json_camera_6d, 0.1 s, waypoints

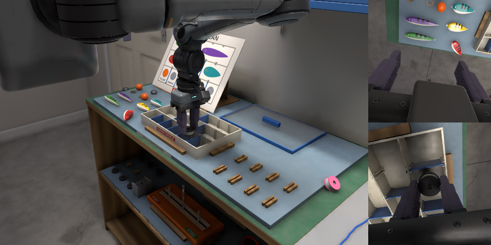R 12 15 927, 0 89 45, -78 28 -57, 35. L -239 -326 1140, -1 89 45, 62 35 -70, 94. Base. Camera 510, 1 -89 -45
{"right": {"position": [0.012, 0.015, 0.927], "rotation": [0.631, 0.349, -0.693, -0.776, 0.279, -0.566], "gripper": 0.035}, "left": {"position": [-0.239, -0.326, 1.140], "rotation": [0.781, -0.275, 0.561, 0.625, 0.354, -0.696], "gripper": 0.094}, "base": [0.000, 0.000, 0.000]}

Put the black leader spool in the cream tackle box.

{"right": {"position": [0.012, 0.028, 0.933], "rotation": [0.631, 0.350, -0.692, -0.776, 0.281, -0.565], "gripper": 0.025}, "left": {"position": [-0.239, -0.326, 1.140], "rotation": [0.781, -0.274, 0.561, 0.625, 0.354, -0.696], "gripper": 0.094}, "base": [0.000, 0.000, 0.000]}
